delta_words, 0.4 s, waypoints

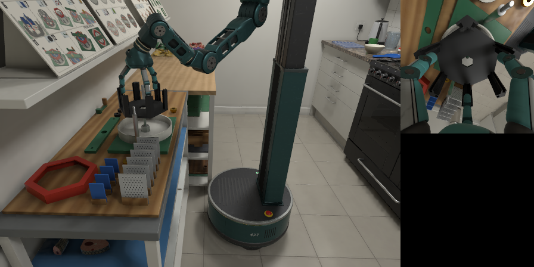R -220 323 954, -2 100 1, 100 2 -5, 129, tips 0 -73 153, 63 36 155, -63 36 155. Base. Camera 527, 0 47 88, 100 0 0

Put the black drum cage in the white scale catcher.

R left 2 down 60 near 1 tipnear 1 ccw 1 tipright 1 open 19t500476492i540523474m459524474
